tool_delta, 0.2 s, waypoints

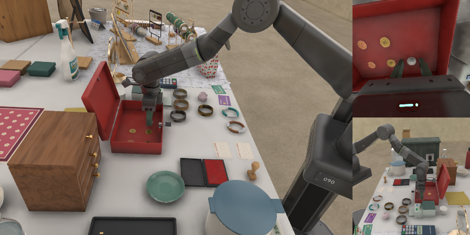R -56 564 754, 0 100 0, 0 0 100, 42. Camera 1347, 5 59 81, 100 -8 0

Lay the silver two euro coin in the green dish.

R500499511500500500500
